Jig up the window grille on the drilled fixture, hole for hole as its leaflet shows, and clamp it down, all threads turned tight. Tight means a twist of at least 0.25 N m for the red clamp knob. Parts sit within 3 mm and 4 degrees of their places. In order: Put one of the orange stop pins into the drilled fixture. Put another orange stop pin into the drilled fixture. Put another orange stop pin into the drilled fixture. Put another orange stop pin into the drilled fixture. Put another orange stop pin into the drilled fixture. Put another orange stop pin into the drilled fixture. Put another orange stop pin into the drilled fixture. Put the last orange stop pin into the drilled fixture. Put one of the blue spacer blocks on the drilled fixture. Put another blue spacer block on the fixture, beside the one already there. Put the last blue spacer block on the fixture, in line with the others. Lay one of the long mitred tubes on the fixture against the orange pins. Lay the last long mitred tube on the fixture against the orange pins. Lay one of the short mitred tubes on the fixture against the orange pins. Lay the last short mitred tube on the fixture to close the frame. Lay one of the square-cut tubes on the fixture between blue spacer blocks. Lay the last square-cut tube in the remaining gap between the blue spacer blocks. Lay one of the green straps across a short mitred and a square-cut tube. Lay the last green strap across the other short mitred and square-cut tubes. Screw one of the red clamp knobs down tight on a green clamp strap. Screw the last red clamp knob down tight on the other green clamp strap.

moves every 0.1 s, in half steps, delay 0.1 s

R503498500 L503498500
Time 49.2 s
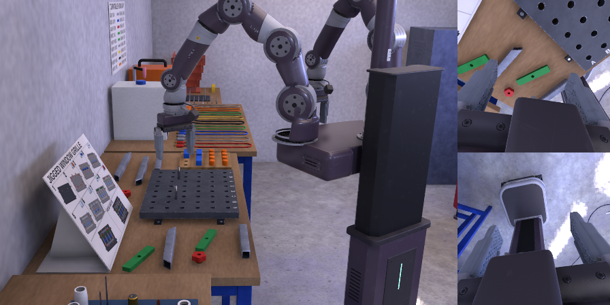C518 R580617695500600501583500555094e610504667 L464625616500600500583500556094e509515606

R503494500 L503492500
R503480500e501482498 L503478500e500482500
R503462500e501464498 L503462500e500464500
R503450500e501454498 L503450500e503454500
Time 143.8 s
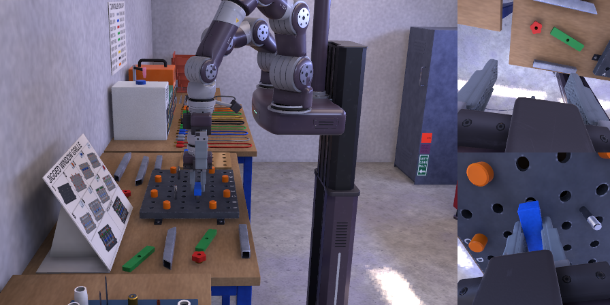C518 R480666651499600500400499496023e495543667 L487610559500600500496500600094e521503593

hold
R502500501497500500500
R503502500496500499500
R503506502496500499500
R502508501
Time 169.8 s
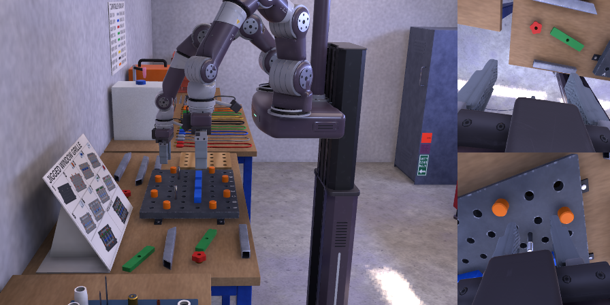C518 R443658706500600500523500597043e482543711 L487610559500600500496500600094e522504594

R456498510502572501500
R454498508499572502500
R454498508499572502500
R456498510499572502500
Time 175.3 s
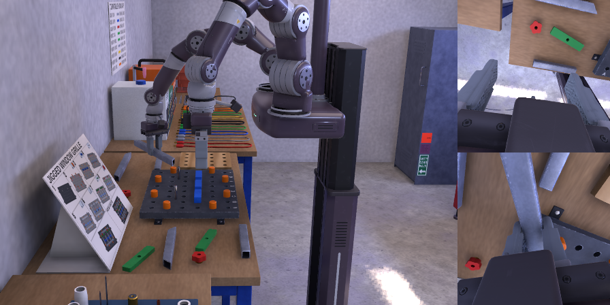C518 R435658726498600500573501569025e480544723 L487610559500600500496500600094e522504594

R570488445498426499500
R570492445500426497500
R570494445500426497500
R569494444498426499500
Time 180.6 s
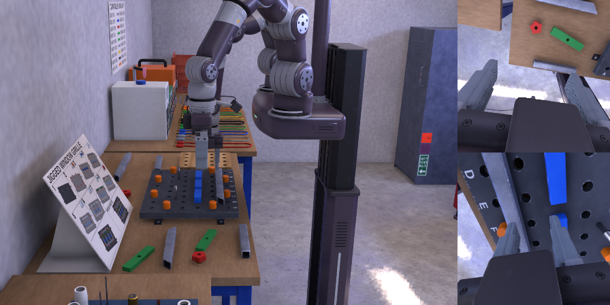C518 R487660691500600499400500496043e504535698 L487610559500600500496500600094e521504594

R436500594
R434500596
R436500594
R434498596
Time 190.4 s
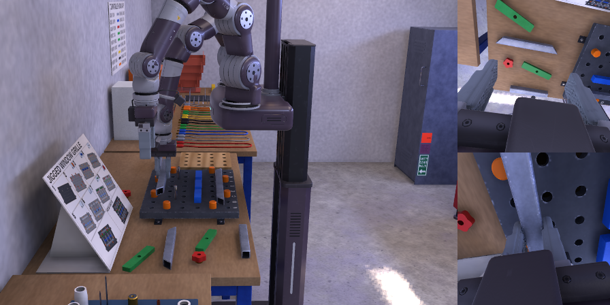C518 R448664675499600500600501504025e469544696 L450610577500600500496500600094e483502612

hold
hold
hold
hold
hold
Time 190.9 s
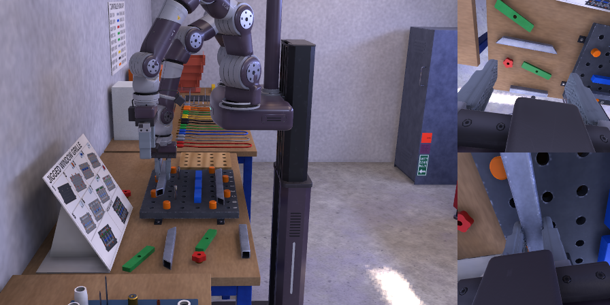C518 R448665675499600500600501504025e469544696 L450610577500600500496500600094e483502612

R500496503
hold
R500494503500502500500
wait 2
R502498501
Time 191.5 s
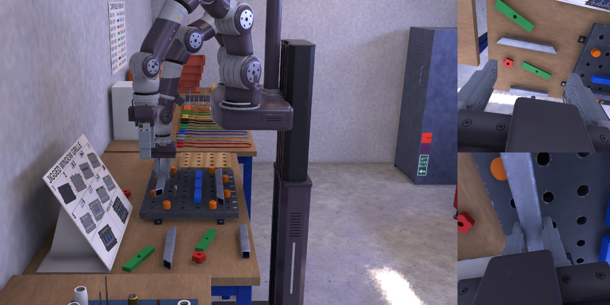C518 R448665675499600500600501503025e469544696 L450610577500600500496500600094e483502612

R503502502
R503504502
R502504501
R502506501
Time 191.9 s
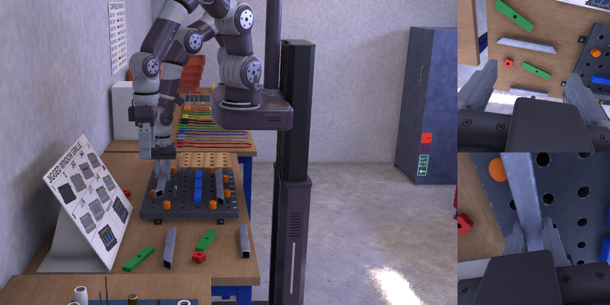C518 R448666675499600500600501503025e468545696 L450610577500600500496500600094e483502612

R502506501
R502504501
R502504501
R502506504
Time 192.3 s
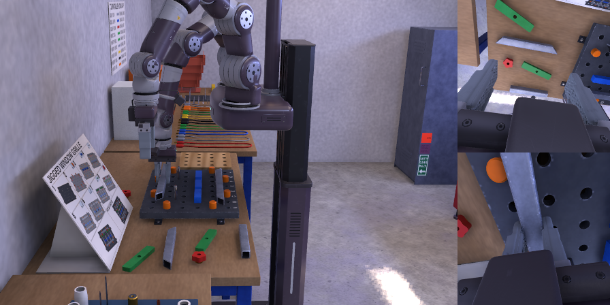C518 R448668675499600500600501503025e468547696 L450610577500600500496500600094e483502612

R500506503
R502506501
R502506501
R502506501
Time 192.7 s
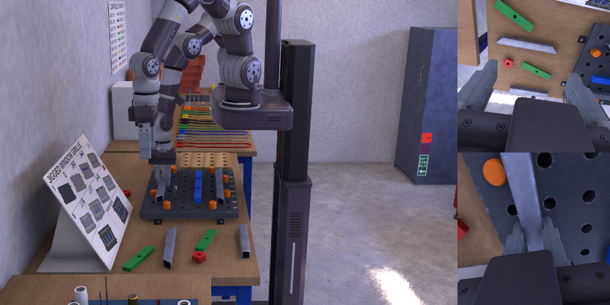C518 R448671675499600500600501503025e467549695 L450610577500600500496500600094e483502612

R502504501
R502502501
hold
hold
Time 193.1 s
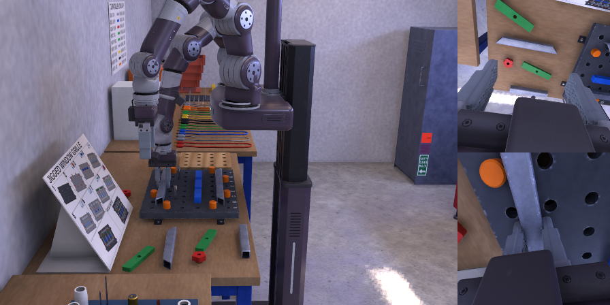C518 R448673675499600500600501503025e467551695 L450610577500600500496500600094e483502612

R500498503500500500510
hold
hold
R503500502
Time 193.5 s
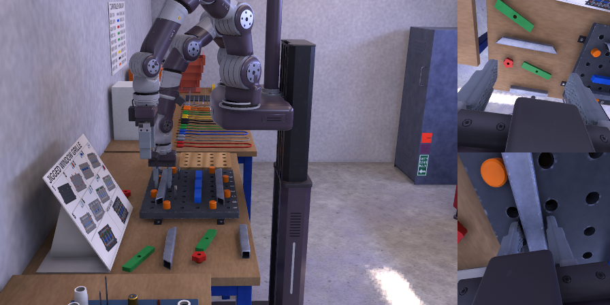C518 R448672675499600500600501503035e467551695 L450610577500600500496500600094e483502612

R503498502 L502498504500498500460
R503484502 L505498506500490500460
R502466504 L510498510500478500460
R505440516 L515500516500458500481
R508424533 L519502521500442500500
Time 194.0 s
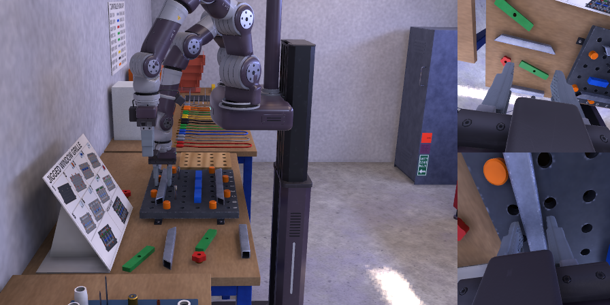C518 R448668675499600500600501503035e468545697 L451611578500600500484500599042e484501613

R515432561 L523508527500432500500
R519450586 L523514527500430500500
R521470600 L521522525500430500500
R520484607 L521532525500428500500
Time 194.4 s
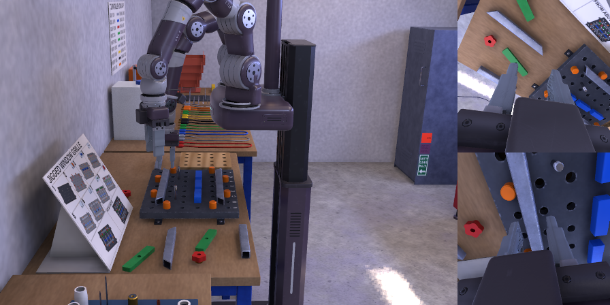C518 R450656687499600499600501504035e470534704 L455613583500600500444500583042e485501614

R520492607 L521542525500430500500
R522496608 L523556527500430500500
R525500608e500492567 L521574525499432502500e487516491
R524500609 L519590524499436502500
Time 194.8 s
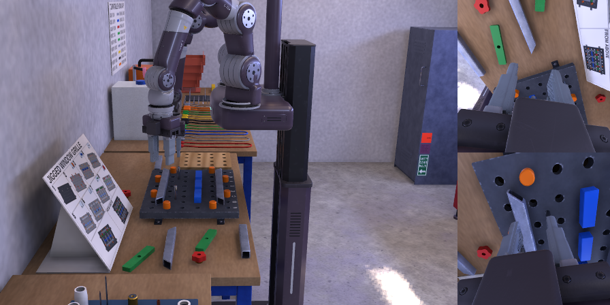C518 R453653709499600499600501504035e470529718 L459622588500600501410500544042e483505612

R522500608 L516600519500448500500
R520500607 L511604513500462500500
R520500607 L507606510497474500500
R520498604 L505602506497482500500
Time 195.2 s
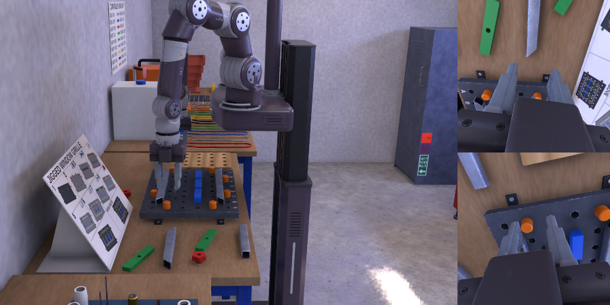C518 R457654732499600500600501504035e467527733 L462644592500600501400500505042e475519605

R520496607 L505592506499490502500
R519496609 L505576504499496502500
R518496610 L503554502
R516498609 L502530501499500502500
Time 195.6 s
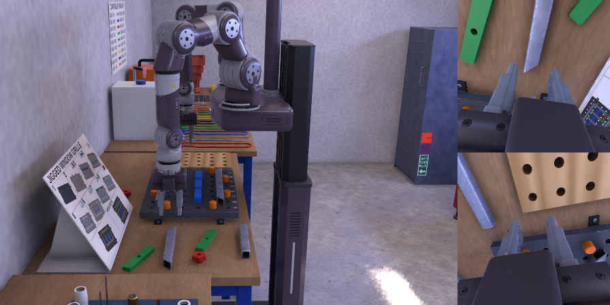C518 R461654754499600499600501503035e468527753 L463664593501600501400501496042e468537599

R516498609 L500512500
R519498606 L500502500
R517498595
R515498581
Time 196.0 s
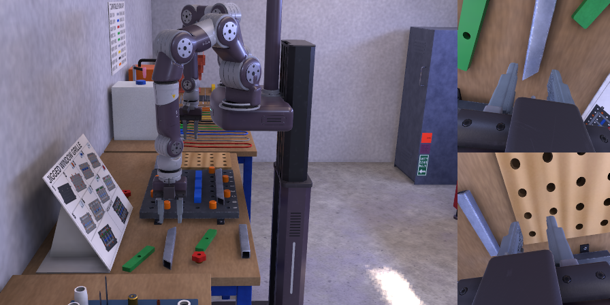C518 R465654779499600500600501504035e472527777 L463668593500600500400500495042e467541598

R510496557
R505496536
R503498517
hold
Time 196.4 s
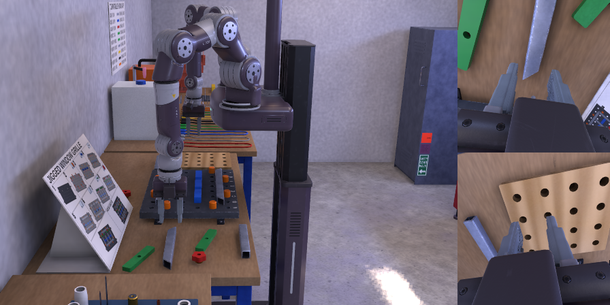C518 R467654789499600500600501504035e473527783 L463668593500600500400500496042e467541598

hold
R502498501
hold
hold
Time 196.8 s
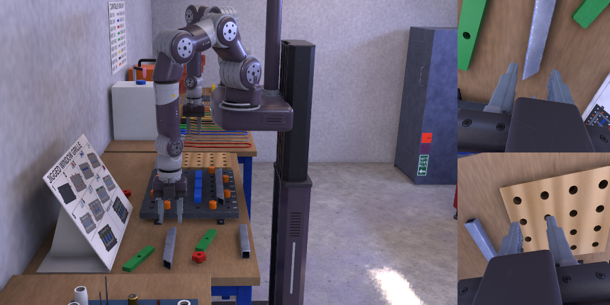C518 R467654789499600501600500503035e474527783 L463668593500600500400500496042e467541598

L503498500
hold
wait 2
L502498487
L503498470e507500478
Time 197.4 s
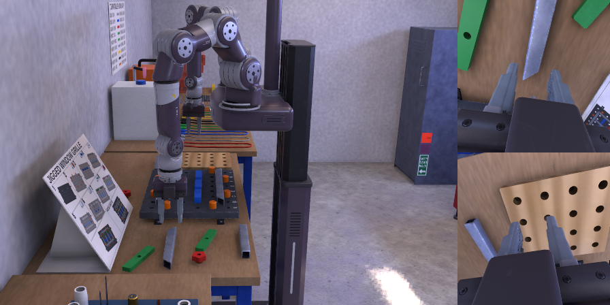C518 R467654789499600501600500503035e474527783 L463668593500600500400500496042e467541598

L503502445e518508469
L503508425
L504520424
L504530434
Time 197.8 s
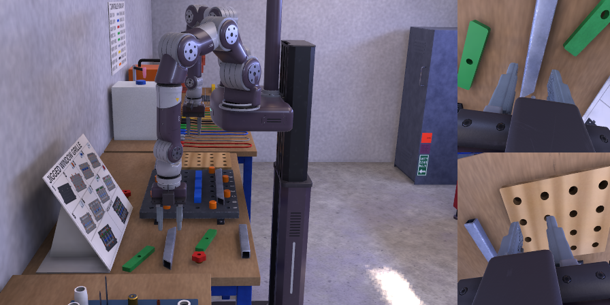C518 R467654790499600501600501503035e474527783 L463669580500600500400500496042e471543592

L504534458
L500532483
L501530496
L502528501
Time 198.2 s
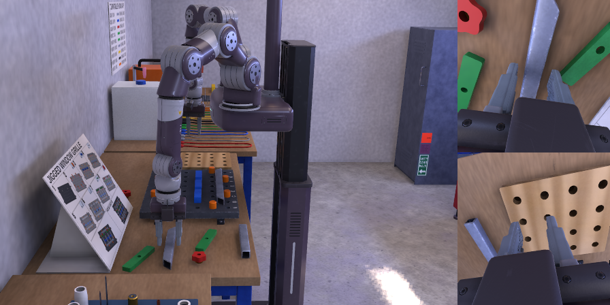C518 R467654789499600501600501503035e474527783 L464677573500600501400500496042e473551586

L502522501e504526505
L503516500
L501508498
hold
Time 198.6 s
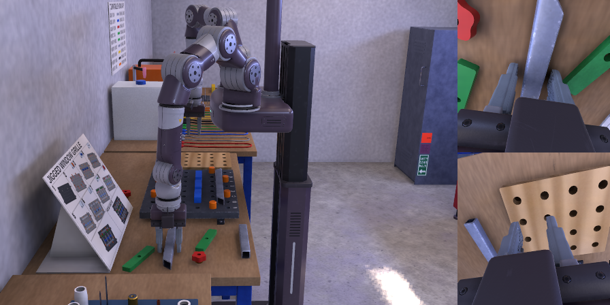C518 R467654789499600501600500503035e474527783 L464681573500600500400500496042e473556586

hold
hold
L502498501500502500460
L502498501500502500460
L502500501500500500460
